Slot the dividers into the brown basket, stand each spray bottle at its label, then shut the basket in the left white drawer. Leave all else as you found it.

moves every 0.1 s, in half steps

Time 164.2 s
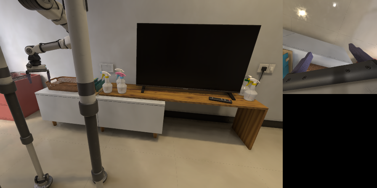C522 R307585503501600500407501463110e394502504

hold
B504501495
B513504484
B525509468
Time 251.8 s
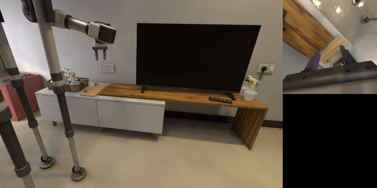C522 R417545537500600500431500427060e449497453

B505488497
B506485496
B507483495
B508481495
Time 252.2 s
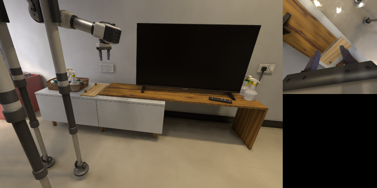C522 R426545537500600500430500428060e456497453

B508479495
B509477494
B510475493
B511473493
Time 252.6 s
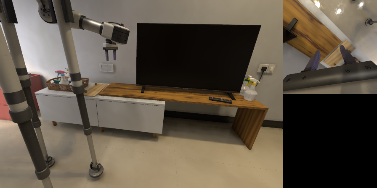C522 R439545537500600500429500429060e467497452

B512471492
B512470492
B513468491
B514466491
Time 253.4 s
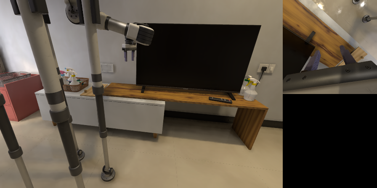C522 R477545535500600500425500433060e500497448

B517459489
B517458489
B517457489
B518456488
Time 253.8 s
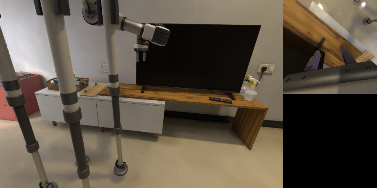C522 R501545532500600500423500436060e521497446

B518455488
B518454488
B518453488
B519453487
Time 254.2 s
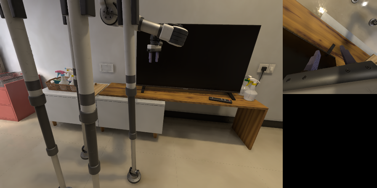C522 R527545529500600500421500439060e543497442

B519453487
B519452488
B519452488
B519452487
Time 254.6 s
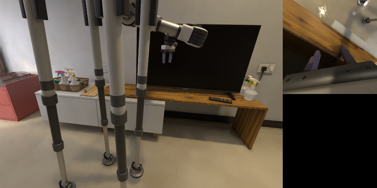C522 R553545525500600500419500442060e566497437

B519452487
B519452487
B519453488
B519453488
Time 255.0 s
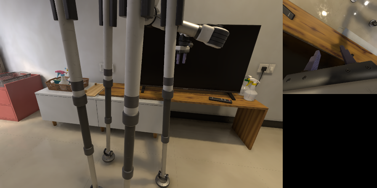C522 R579545519500600500417500445060e589497431

B519454488
B518454488
B518455488
B518455488
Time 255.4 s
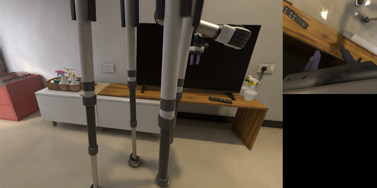C522 R604545513500600500415500448060e611497424

B517457488
B517458489
B516459489
B516460489
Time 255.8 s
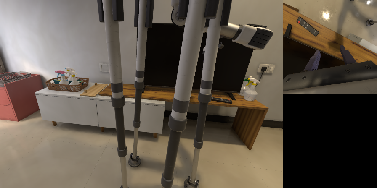C522 R627545506500600500413500451060e631497417

B516461490
B515462490
B514464491
B514466491
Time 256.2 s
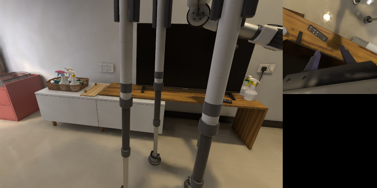C522 R647545500500600500412500453060e649497411

B513468491
B512469492
B512471492
B511473493
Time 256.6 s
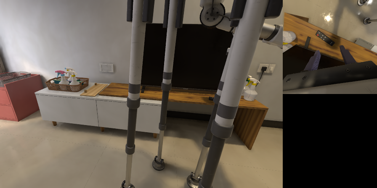C522 R663545495500600500411500455060e663497405

B510475493
B509477494
B509479494
B508481495
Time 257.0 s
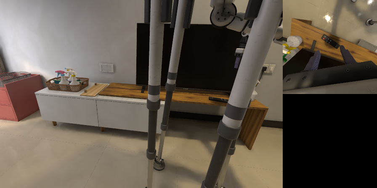C522 R675545490500600500410500457060e674497400

B507483496
B506485496
B505488497
B504490497
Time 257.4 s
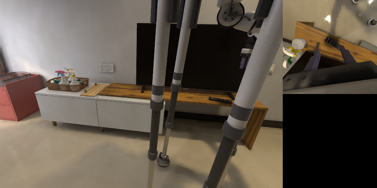C522 R682545487500600500409500458060e681497397

B503492498
B502494499
B502497499
hold
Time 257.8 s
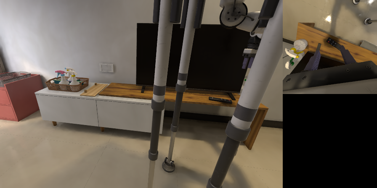C522 R685545486500600500409500458060e684497396

hold
hold
hold
R511504506500496500490
R525506514500490500500
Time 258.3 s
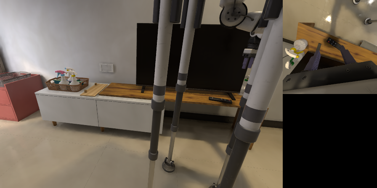C522 R686545487500600500410500457060e684497397

R547512524500480500500
R565518533500472500500
R579522540500466500500
R588524544501464498500
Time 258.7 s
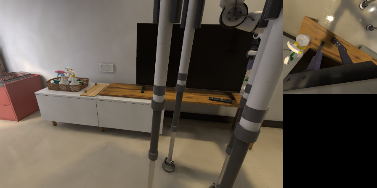C522 R698549493499600499419499441050e687496404

R593524548501462498500e520486555
R593526548501462498500e520484561
R591526547501462498500e517488564
R591526547501462498500e514492571
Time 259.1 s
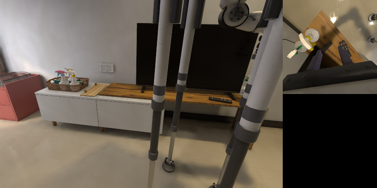C522 R718555503500600499438499421050e691493417

R593524548503460499500e512494577
R591524547503460499500e509494585
R584524544501464498500
R574522541501470498500
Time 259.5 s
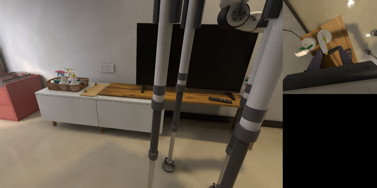C522 R736560513499600500462499407050e693492434

R555516529501478498500
R536510518501486498500
R516504508501492498500
hold
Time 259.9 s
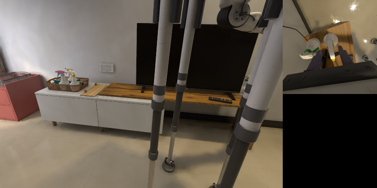C522 R745562517499600500473499404050e692492445

hold
hold
R495508502
R488518504500502500500
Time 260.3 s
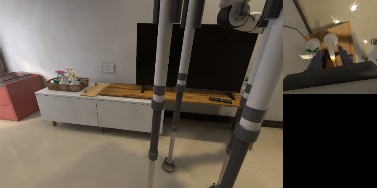C522 R744562517500600500474500403050e692492444

R481534506500504500500
R478546507500504500500
R478554507500504500500
R483556506e493520506
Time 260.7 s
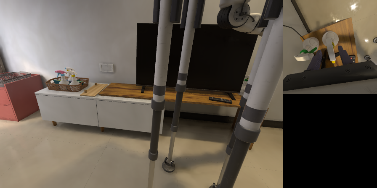C522 R741570518500600500472500404050e691497444

R490546503
R497534501500500500480
R500522500
R501512498
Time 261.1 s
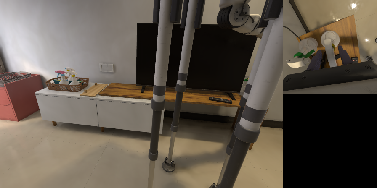C522 R739579519500600500471500404050e690500446

hold
hold
R500500500500500500470
hold
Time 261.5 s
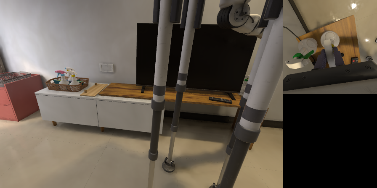C522 R739580519500600500471500404020e689500446

hold
hold
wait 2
R500494500
R498484499
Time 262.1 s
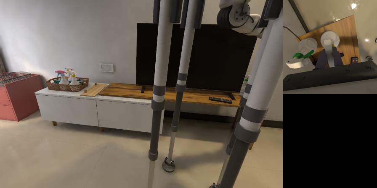C522 R739579519500600500471500404019e690500446

R488472493
R471466487
R449466477
R428470469
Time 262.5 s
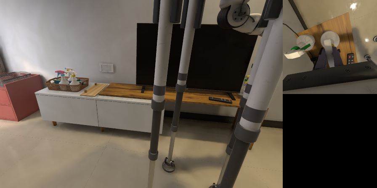C522 R731572515500600500471500404019e691498437

R414474461e500496419
R407478459e497496422
R404478455e493500427
R401480457e489504432
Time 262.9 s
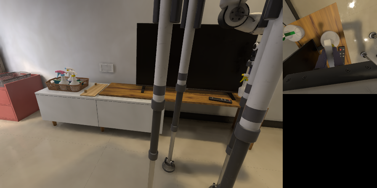C522 R712567506501600500471500404019e690498420

R401480457e487504438
R401480457e487502444
R401480457e485502448
R401484457e485502454
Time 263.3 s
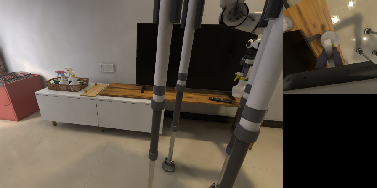C522 R694563498501600501471501404019e687499408

R402488455
R404492455
R410496460
R423500467
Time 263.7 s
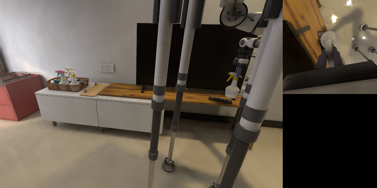C522 R674561489500600501471501404019e684500399

R445500477
R465500485
R484500492
R494500498
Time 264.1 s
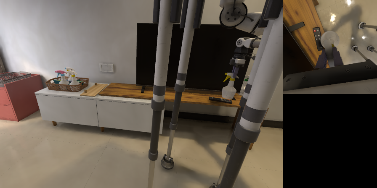C522 R665561486500600501471500404019e682501396

hold
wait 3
B500502501
B499505503
B498508505
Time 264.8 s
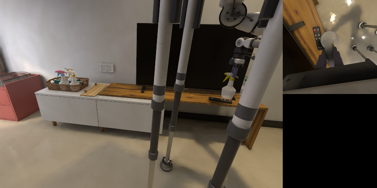C522 R664561486500600500471500404019e681501397

B498511507
B497513508
B497515510
B496518511
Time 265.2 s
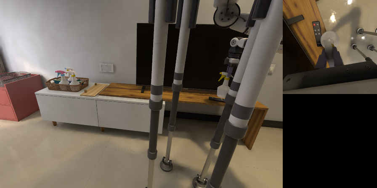C522 R657561491500600500474500404019e676501402

B496520513
B495522514
B494525516
B494527517
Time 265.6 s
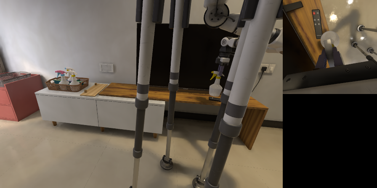C522 R644561498500600500478500403019e667501410

B494529519
B493531520
B492533521
B492535522
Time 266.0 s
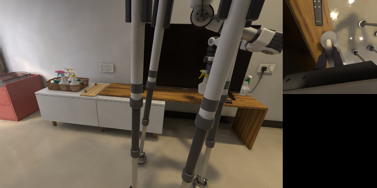C522 R625561508500600500483500401019e653501421

B492537524
B492538525
B491539525
B491541526
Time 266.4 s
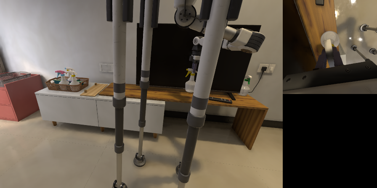C522 R601561518500600500490500400019e635501434

B490542527
B490543528
B490544528
B490545529
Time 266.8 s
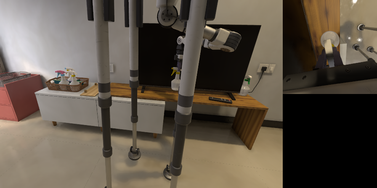C522 R572561528500600500499500400019e613501447

B489546529
B489547530
B489547530
B489547530
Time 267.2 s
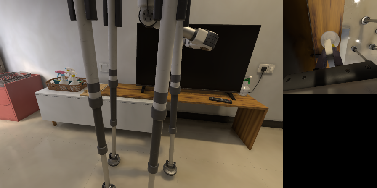C522 R541561536500600500507500400019e589501458

B489547530
B489547530
B489546530
B489546530
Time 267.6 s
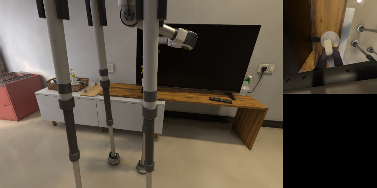C522 R513561540500600500515500401019e564501468

B490546530
B490546529
B490545528
B490543528
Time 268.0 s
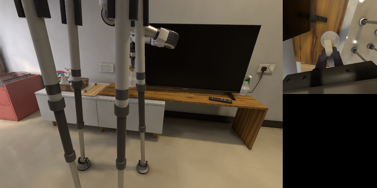C522 R477561543500600500525500403019e538501475

B490542527
B490541527
B491541526
B491539525
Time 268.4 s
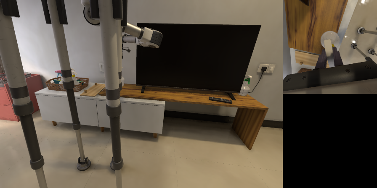C522 R449561542500600500532500405019e515501480

B492537524
B492535523
B492534521
B493532520
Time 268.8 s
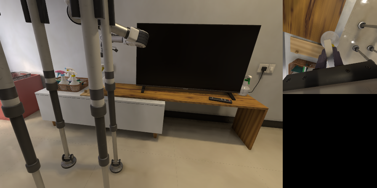C522 R424561540500600500539500408019e494501482

B494530519
B494528518
B494526517
B495524515
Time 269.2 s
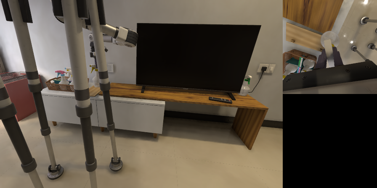C522 R404561537500600500544500410019e478501483

B495521513
B496519512
B497516511
B497514509
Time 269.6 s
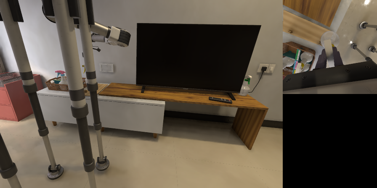C522 R391561534500600500547500412019e466501483

B497511507
B498509505
B499506504
hold
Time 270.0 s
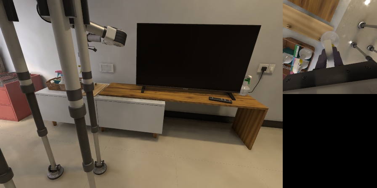C522 R385561533500600500548500412019e461501483

hold
hold
hold
hold
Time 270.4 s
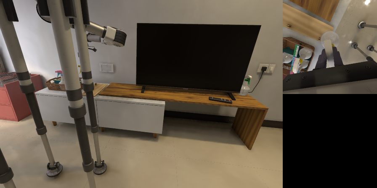C522 R385561533500600500548500412019e461501483

R487500500
R471500502
R447498504
R425498506
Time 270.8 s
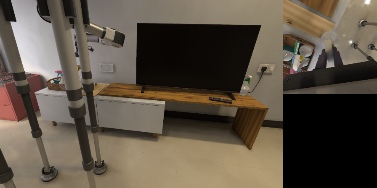C522 R377561534500600500548500412019e458503488

R405496507
R394496509
R388496507
R388496507
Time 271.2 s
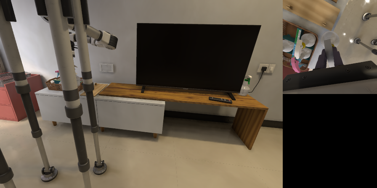C522 R358560535500600500548500412019e444508507

R390496508
R390496510
R390498508
R390498508
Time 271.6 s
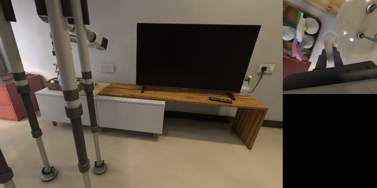C522 R332560537500600500548500412019e423511522

R388496507
R388496507e396494544
R390496508e398488539
R390496510
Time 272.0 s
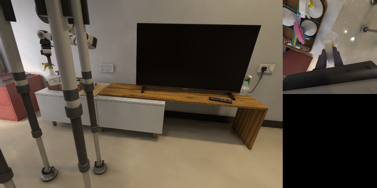C522 R308559538501600500548500412019e401510532

R390496510499500502500
R393494511
R408494523
R428496539
